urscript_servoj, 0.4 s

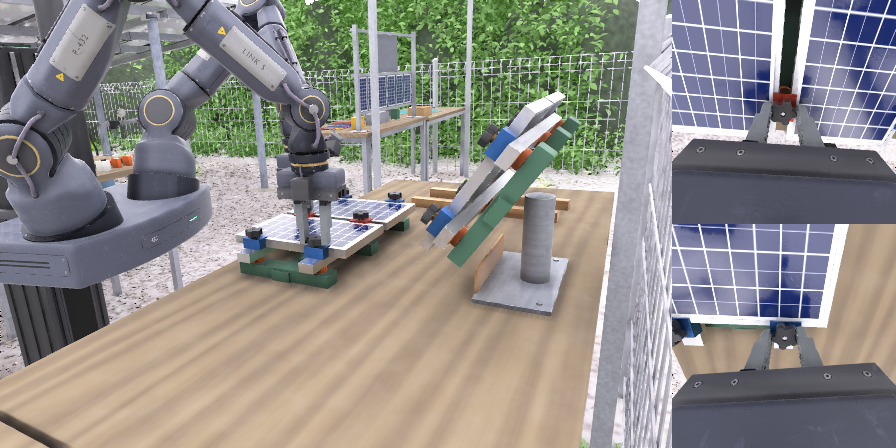R joints -22 50 -6 92 -20 46 131, 491 -57 89, 0 0 -100, 99 -14 0, 31. L joints 14 38 30 116 -55 48 -140, 402 149 90, 1 0 -100, -26 -97 0, 31. Torso joints 577. Base. Camera 753 -857 362, -26 92 -29, 97 25 -5
servoj([-0.3907, 0.8668, -0.0977, 1.6068, -0.3558, 0.8093, 2.2950]) # right
rq_move(184) # right
servoj([0.2468, 0.6660, 0.5182, 2.0325, -0.9546, 0.8409, -2.4417]) # left
rq_move(184) # left
set_torso([0.577])
set_base([0.000, 0.000, 0.0000])

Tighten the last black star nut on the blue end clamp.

servoj([-0.3911, 0.8665, -0.0975, 1.6068, -0.3557, 0.8109, 2.2977]) # right
rq_move(156) # right
servoj([0.2460, 0.6679, 0.5194, 2.0288, -0.9520, 0.8444, -2.4464]) # left
rq_move(156) # left
